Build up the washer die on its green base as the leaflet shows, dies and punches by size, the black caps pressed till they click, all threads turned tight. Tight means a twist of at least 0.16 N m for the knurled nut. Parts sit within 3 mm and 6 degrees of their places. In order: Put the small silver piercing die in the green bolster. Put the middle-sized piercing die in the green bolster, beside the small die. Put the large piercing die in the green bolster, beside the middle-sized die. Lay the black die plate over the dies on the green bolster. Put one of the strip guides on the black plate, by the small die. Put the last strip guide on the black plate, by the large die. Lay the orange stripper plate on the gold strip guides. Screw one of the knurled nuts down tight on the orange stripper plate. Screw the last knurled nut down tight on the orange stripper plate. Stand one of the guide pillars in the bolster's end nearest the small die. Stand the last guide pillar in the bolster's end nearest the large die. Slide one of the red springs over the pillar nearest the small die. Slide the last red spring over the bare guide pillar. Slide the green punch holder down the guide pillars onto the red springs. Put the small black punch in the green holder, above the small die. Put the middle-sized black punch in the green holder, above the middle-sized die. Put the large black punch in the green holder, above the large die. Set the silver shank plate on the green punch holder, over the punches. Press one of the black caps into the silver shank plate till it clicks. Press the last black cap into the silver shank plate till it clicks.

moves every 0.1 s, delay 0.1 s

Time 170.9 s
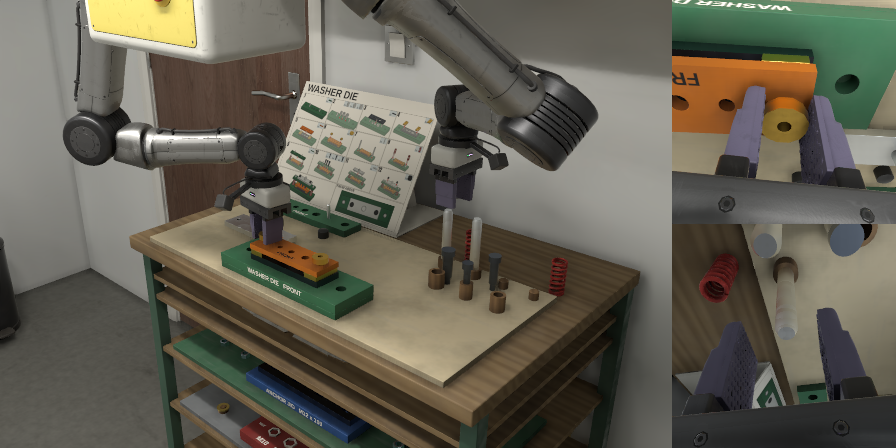C523 R553622557500600500431500427044e569563478 L464639556500600500455500589027e386591578

L500499500500560500500
L500499500500560500500
L500499500500561500500
L500499500500561500500
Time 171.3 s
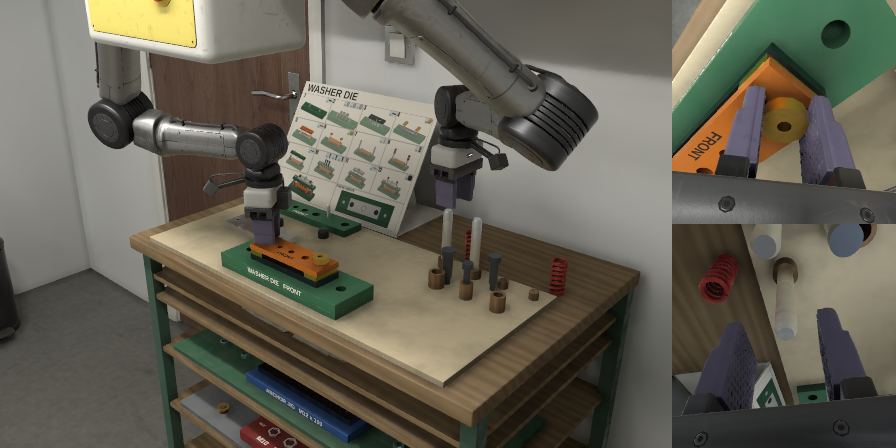C523 R553622557500600500431500427044e569563478 L464639555500600500529500596027e391588592

L500499500500561500500e526486537
L500499501500560500500
L500499501500560500500
L500499501500560500500
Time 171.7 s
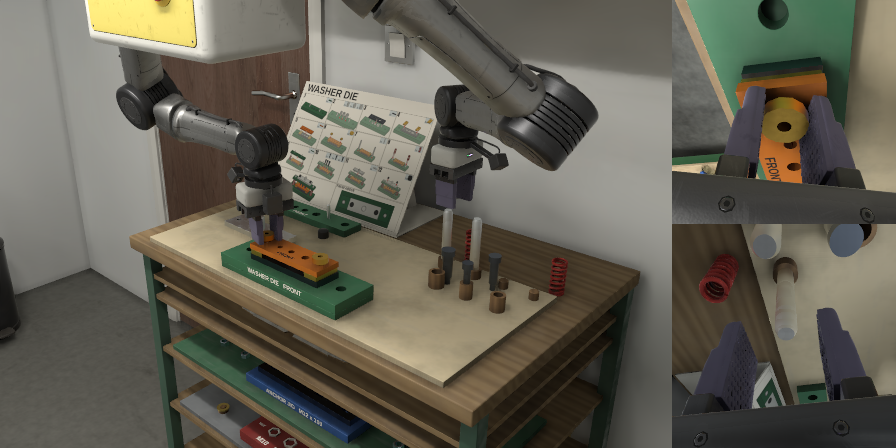C523 R553622557500600500431500427044e568563478 L464639555500600500596500527027e404581610

L500499501500561500500
L501499501500561500500
L501499501500560500500
L501499501500561500500
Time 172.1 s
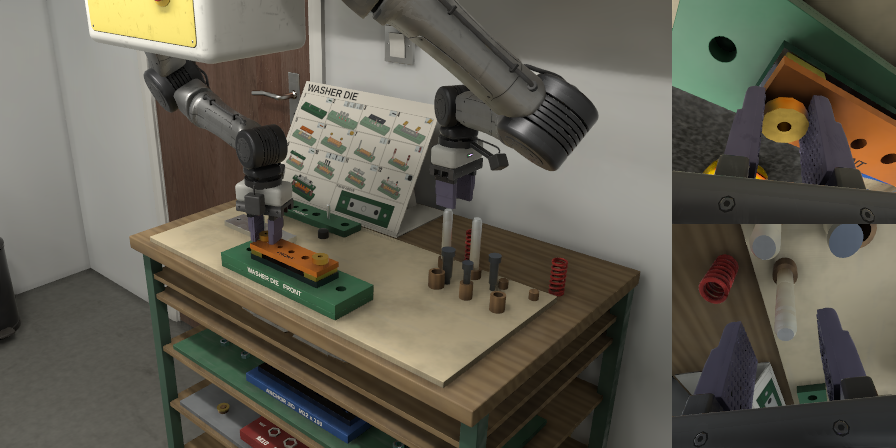C523 R553622557500600500431500427044e568563478 L464639555500600500582500443027e417574620

L501499501500561500500
L501499500500561500500
L502499500500561500500
L502499500500561500500
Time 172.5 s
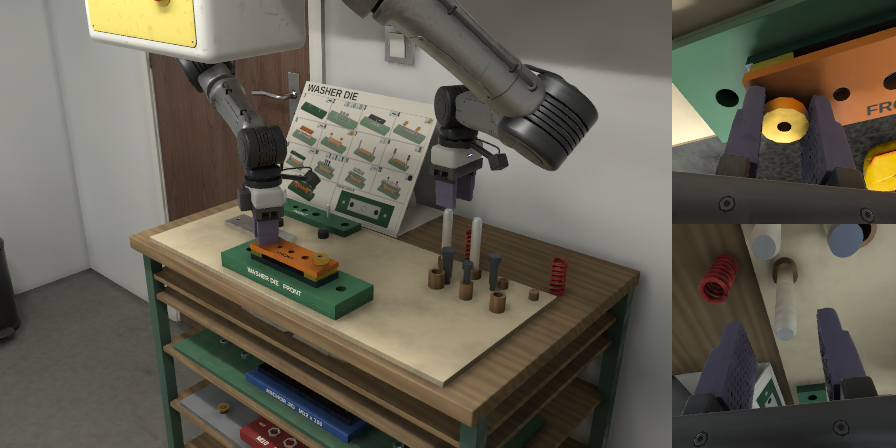C523 R553622557500600500431500427044e568563478 L464640556500600500508500400027e432565626

L502499500500561500500
L502499499500561499500
L502499499500561499500
L502499499500557500514
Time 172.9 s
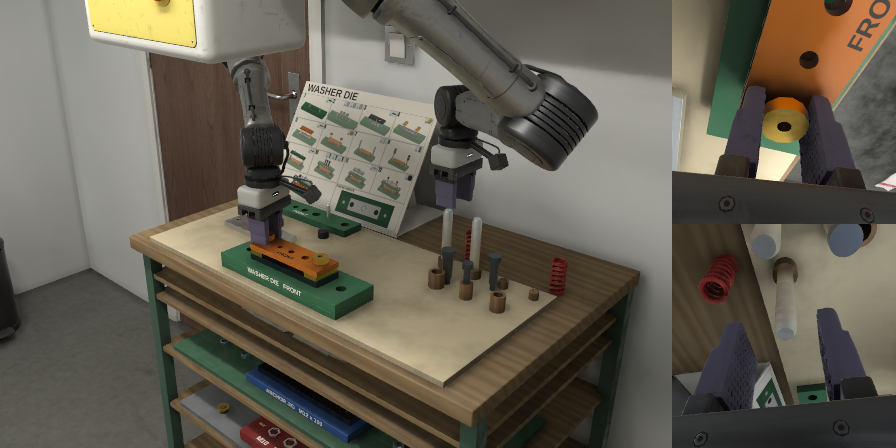C523 R553622557500600500431500427044e568563478 L464640556500600500428500430027e452554626

L501499499500537500500
hold
L501499499
hold
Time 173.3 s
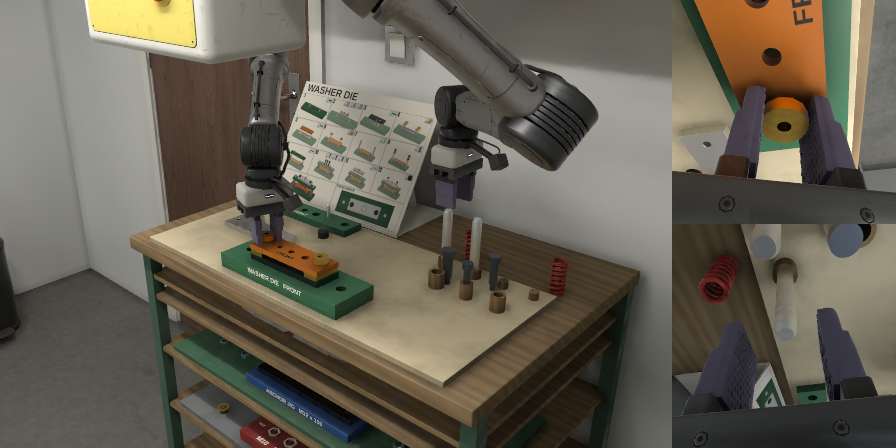C523 R553622557500600500431500427044e568563478 L464640556499600500410500457034e460549624

hold
hold
hold
L500500499500476500500
L501500499500451500500e448532510
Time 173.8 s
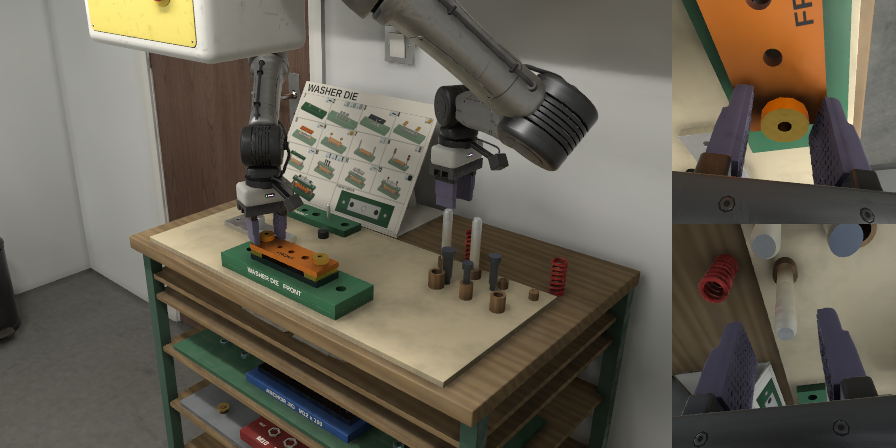C523 R553622557500600500431500427044e569562478 L464639556500600500411500454041e457551625

L499500500500440500500e435539507
L498500501500439500500
L501500500500439499500
L501501500501439499500
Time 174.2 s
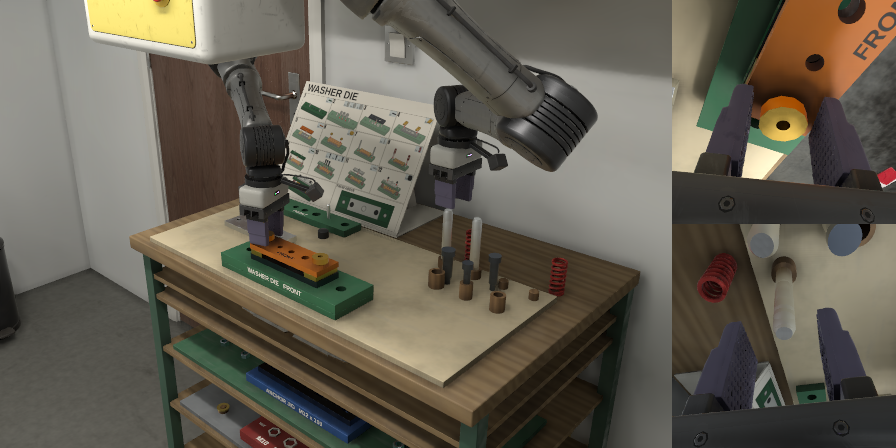C523 R553622557500600500431500427044e569563478 L464639556499600499477499403041e434565626

L499501500501440500500
L499500500500439500500
L500500501500439500500
L500500500500439500500
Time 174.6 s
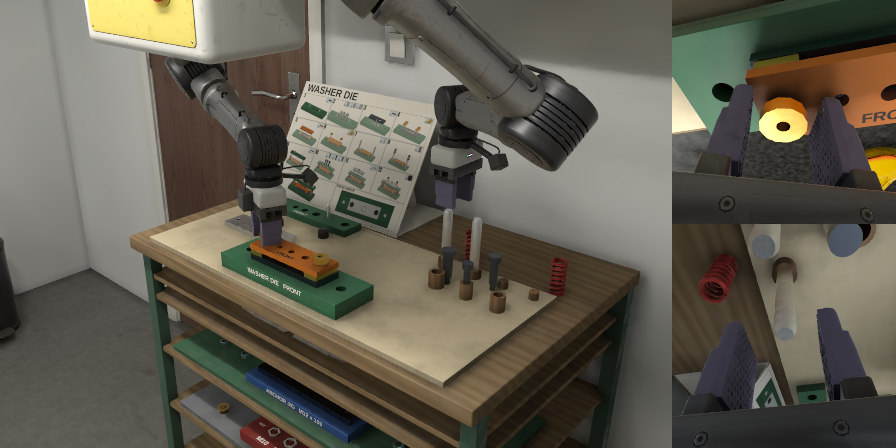C523 R553622557500600500431500427044e569563478 L464639556500600500561500421041e418574620

L500500499500440500500
L500500500501440499500
L500501500501439500500
L500501500500439500500
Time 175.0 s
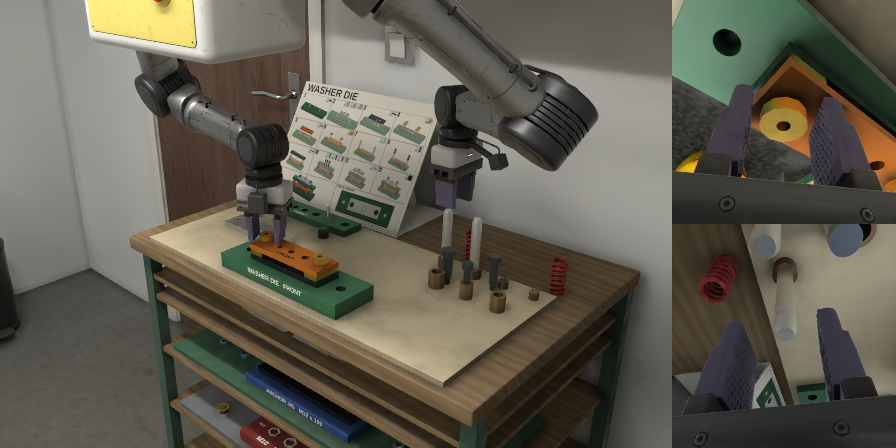C523 R553622557500600500431500427044e569563478 L464639556500600500599500485041e408579613

L500500500500439500500
L500500500501439500500
L500500499501439500500
L500500499500440500500
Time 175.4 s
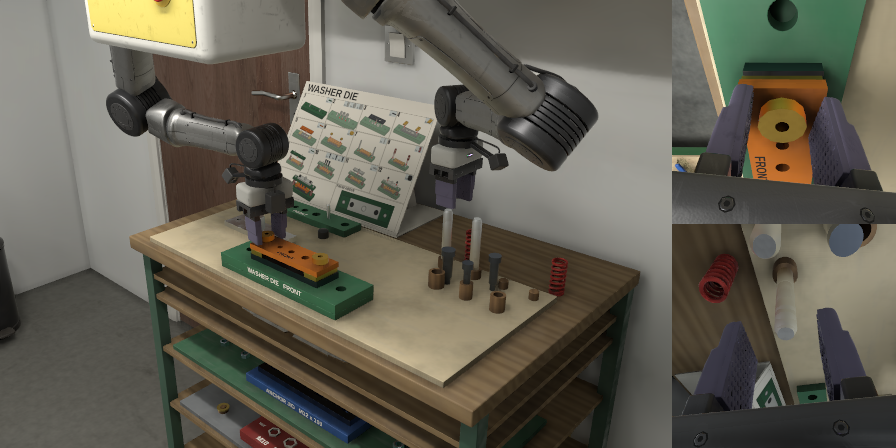C523 R553622557500600500431500427044e569563478 L464639556500600500566500575041e394587596

L500500500500440500500
L500500500501440500500
L500500499501440500500
L500500499501439500500
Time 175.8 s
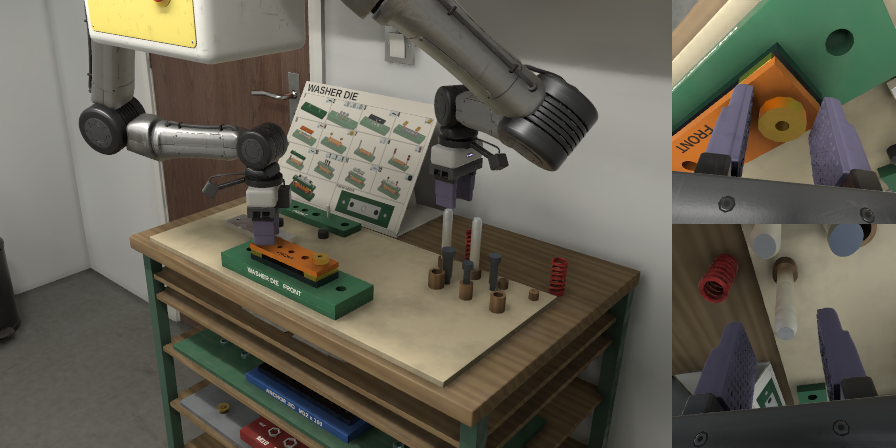C523 R553622557500600500431500427044e569563478 L464639556499600500484500599041e386591579

L500500500501439500500
L500500500500439500500e492502449
L501500500500440499500
L501500500501440500500
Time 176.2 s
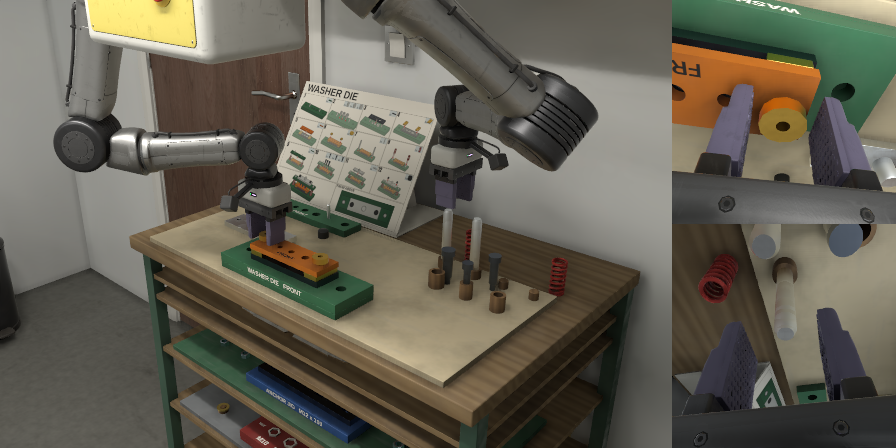C523 R553622557500600500431500427044e569563478 L464639556500600499414500550041e383592557

L500500499501440500500
L500500499501440500500e509492442
L501500500501439500500
L501500500501439500500e519487444
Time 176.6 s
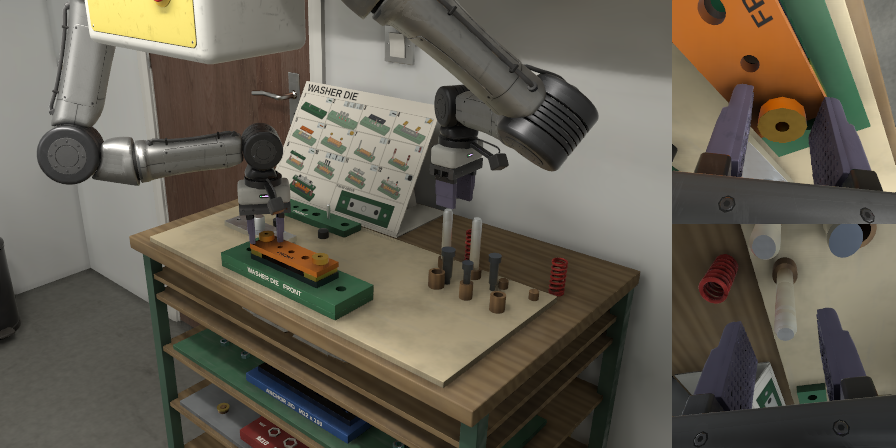C523 R553622557500600500431500427044e569563478 L464639556500600500406500465041e386589532

L501499499500440500500e520486452
L501499499501444500477e518488464
L501500500501464500500
hold
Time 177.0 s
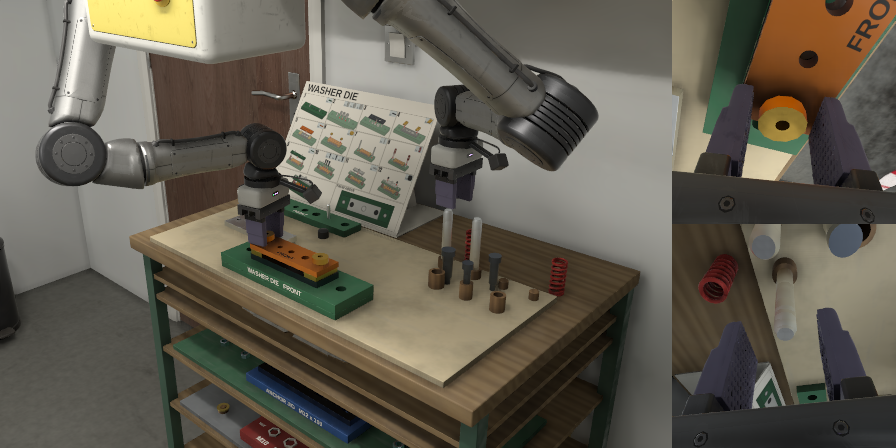C523 R553622557500600500431500427044e569563478 L464639556499600500462500407041e393584516

L500500501500498500500
hold
hold
hold
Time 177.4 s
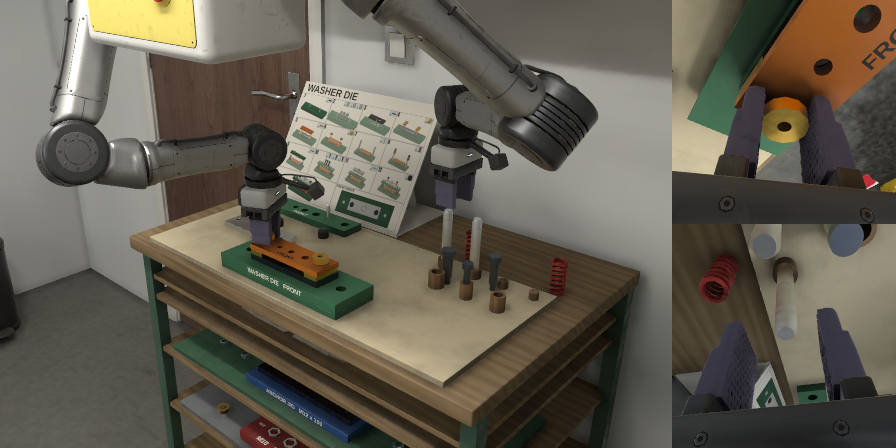C523 R553622557500600500431500427044e569563478 L464640556499600500467500406027e394584516

hold
L501499500500524499500e487508523
L501499500500547499500
L501499500500558499500e477516555
L501499499500559499500
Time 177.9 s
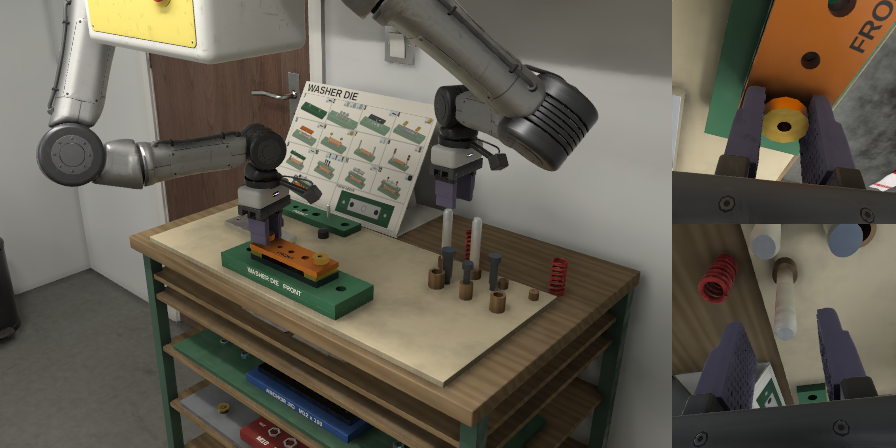C523 R553622557500600500431500427044e569563478 L464640556500600500431500428027e387588530

L501499499500559500500e486511559
L501499499500558500500
L501499499500558500500
L500499499499558500500
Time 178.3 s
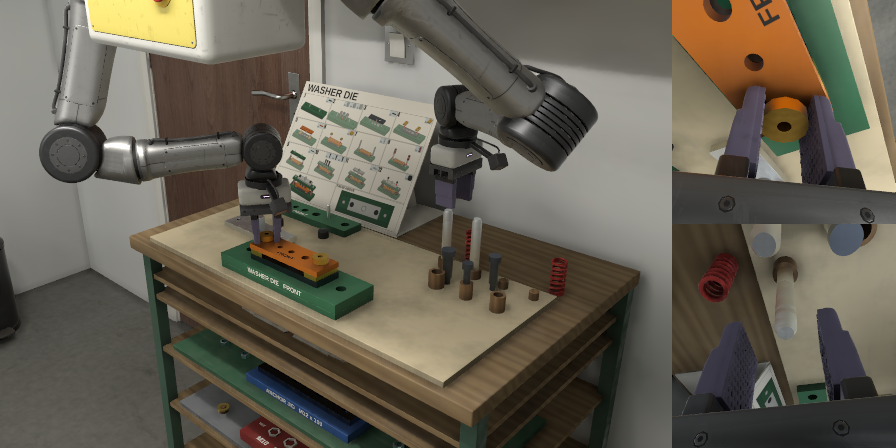C523 R553622557500600500431500427044e569563478 L464640556500600500400500504027e383592554

L500499499499558500500e503500556
L500499499500558500500
L500499499500558500500
L500499499500558500500
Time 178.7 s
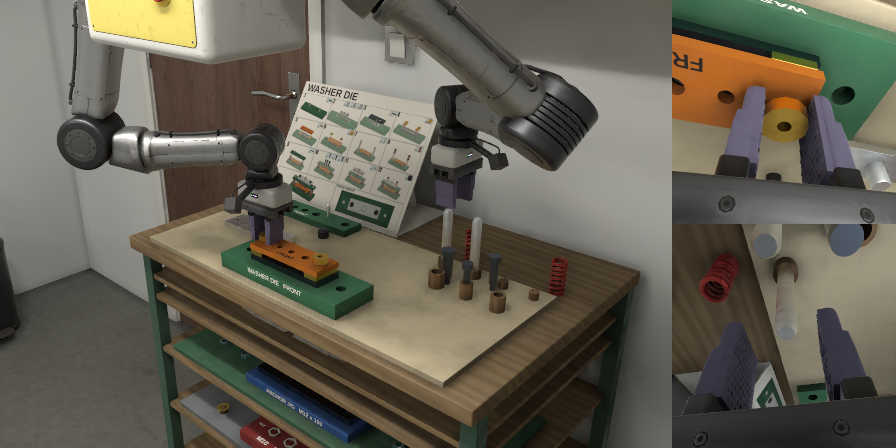C523 R553622557500600500431500427044e569563478 L464640556500600500429500570027e384592571

L500499499500558500500
L499499500500558500500
L499499500500558500500
L499499500500558500500e522489539
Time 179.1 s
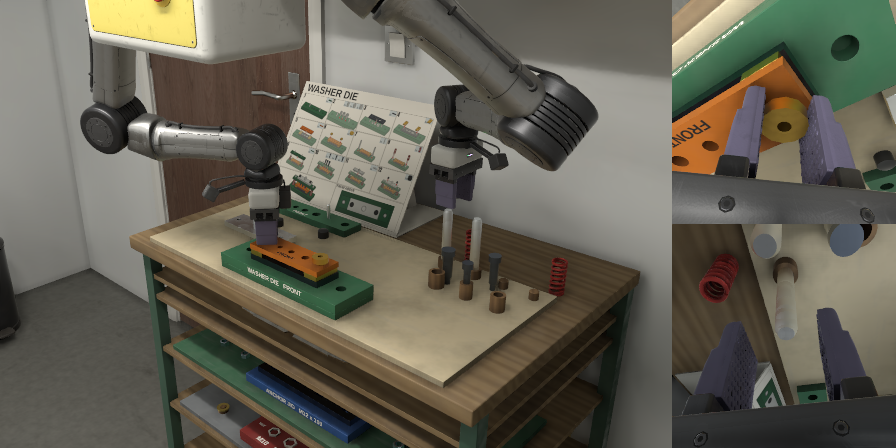C523 R553622557500600500431500427044e569563478 L464640556500600500506500600027e390589589

L499499500500558500500
L500499501500558500500
L500499501500558500500
L500499501500557500500
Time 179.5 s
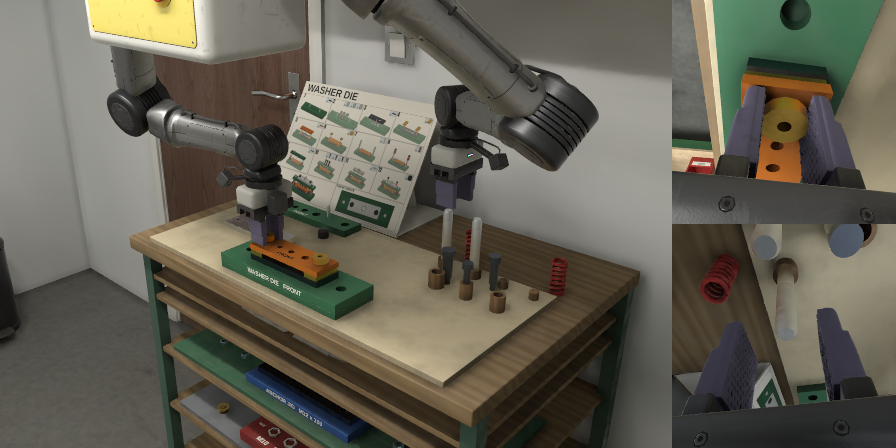C523 R553622557500600500431500427044e569563478 L464640555500600500585500553027e401583607

L500499501500558500500
L500499501500558500500
L501499501500558500500
L501499501500558500500
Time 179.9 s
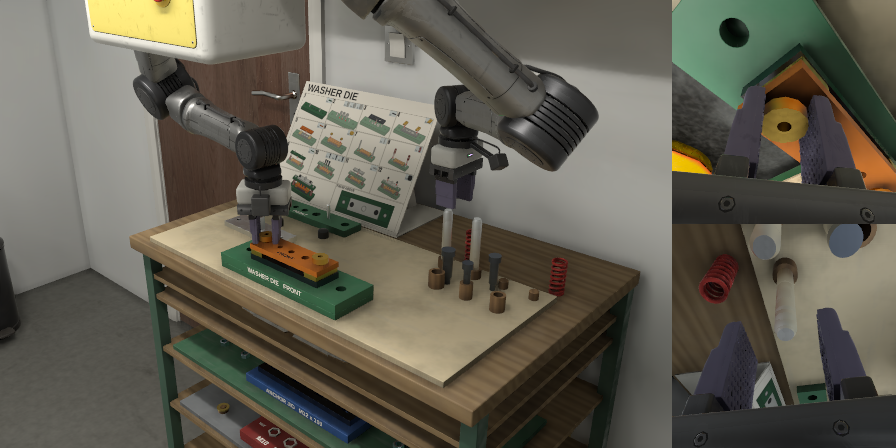C523 R553622557500600500431500427044e569563478 L464640555500600500596500472027e413577617

L501499501500558500500
L501499501500558500500
L502499501500557500500
L502499500500558500500
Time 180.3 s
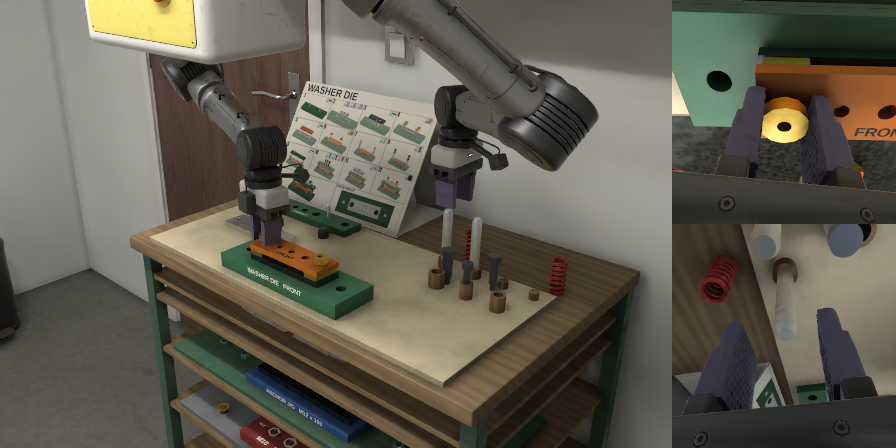C523 R553622557500600500431500427044e569563478 L464640555500600500543500410027e427569624

L502499500500559500500
L502499500500554500500
L502499500500535500500e522487502
hold
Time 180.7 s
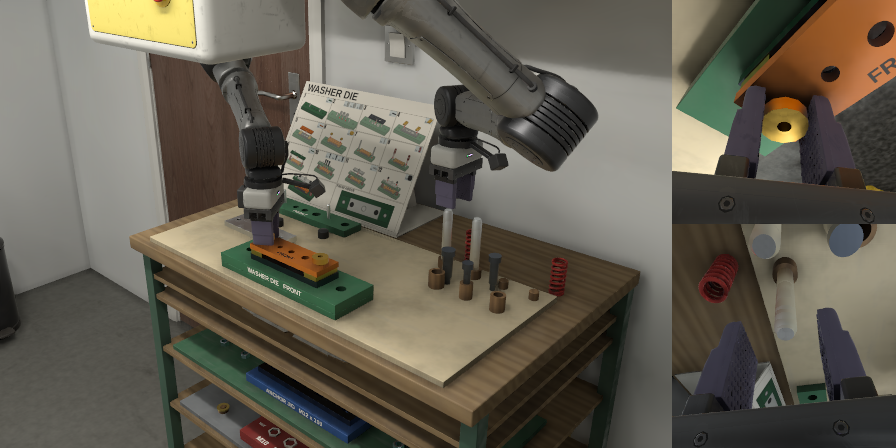C523 R553622557500600500431500427044e569563478 L464640556499600500467500406027e441561627

L502499500500503499500
hold
hold
L502499500500512499500e498501500
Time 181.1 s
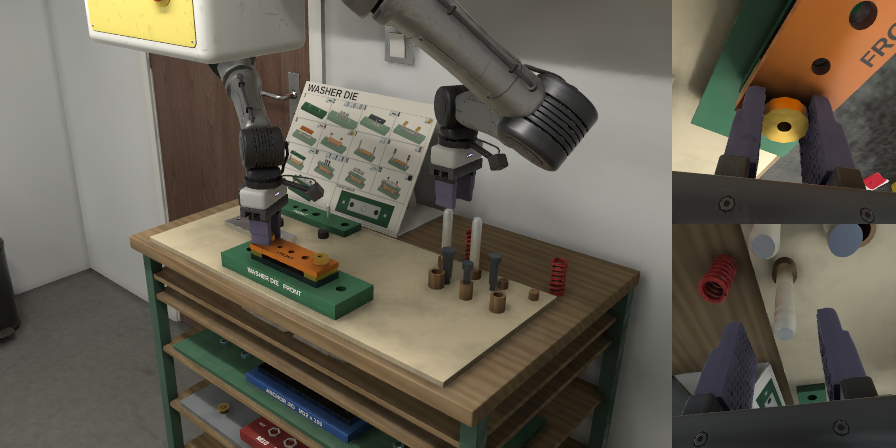C523 R553622557500600500431500427044e569563478 L464640556499600500462500407027e441561627

L502499500500522500500e501500500
L502499500500518500500
hold
hold
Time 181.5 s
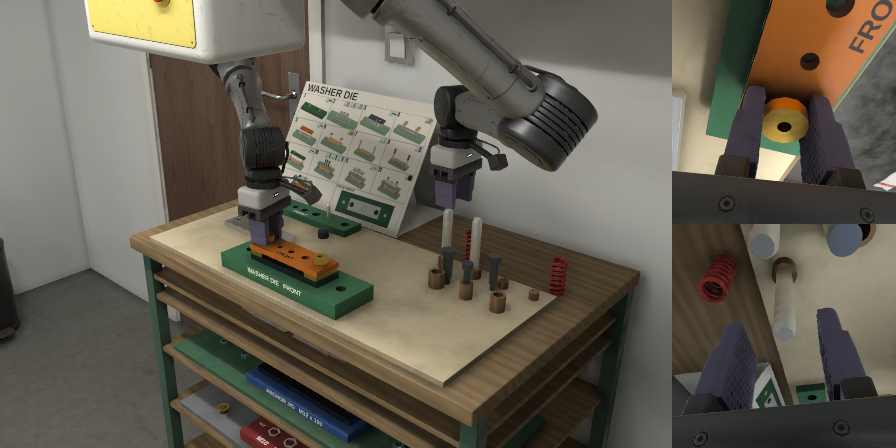C523 R553622557500600500431500427044e569563478 L464640556499600500445500417027e441561627

hold
L501499500500502499517
hold
hold
hold
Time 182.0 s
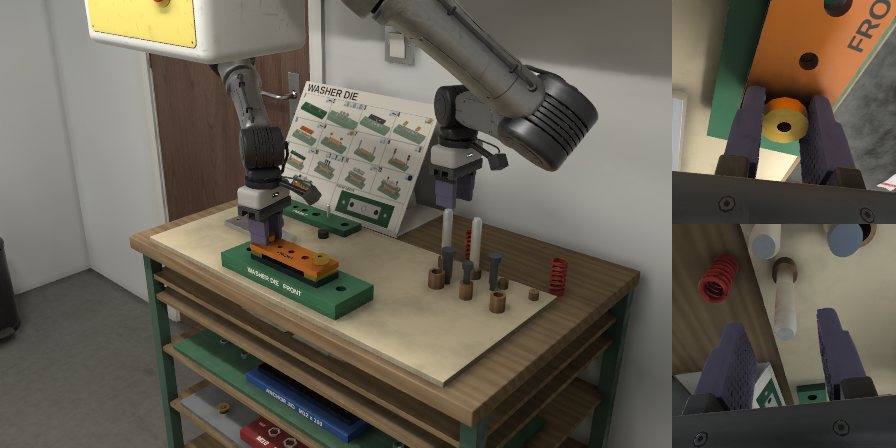C523 R553622557500600500431500427044e569563478 L464640556500600500444500417027e441561627

hold
hold
L500500499
hold
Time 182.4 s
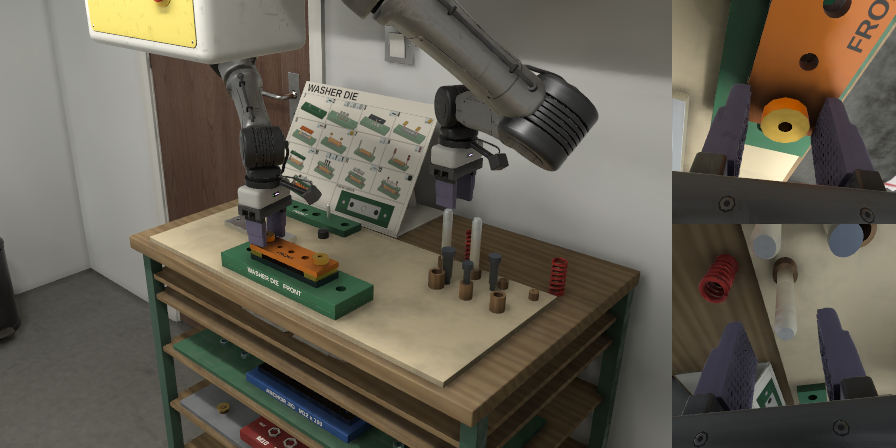C523 R553622557500600500431500427044e569563478 L464640556500600500443500418044e441560627

hold
hold
R496508505 L500487500500500500538
R492517509 L501475503500496500500
R493526508 L504476518500479500500
